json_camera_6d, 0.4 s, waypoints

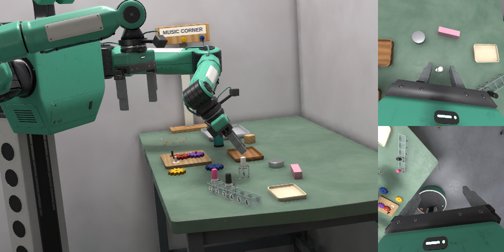R -123 -61 1387, 8 98 19, -51 21 -84, 110. L 158 65 1716, 63 76 14, -2 20 -98, 44. Camera 502, -8 -98 -19
{"right": {"position": [-0.123, -0.061, 1.387], "rotation": [0.857, 0.030, -0.515, -0.509, 0.208, -0.835], "gripper": 0.110}, "left": {"position": [0.158, 0.065, 1.716], "rotation": [0.773, -0.620, -0.137, -0.017, 0.195, -0.981], "gripper": 0.044}}

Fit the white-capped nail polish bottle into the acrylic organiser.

{"right": {"position": [-0.122, -0.061, 1.387], "rotation": [0.856, 0.030, -0.515, -0.510, 0.207, -0.835], "gripper": 0.110}, "left": {"position": [0.163, 0.102, 1.723], "rotation": [0.773, -0.620, -0.137, -0.018, 0.195, -0.981], "gripper": 0.033}}
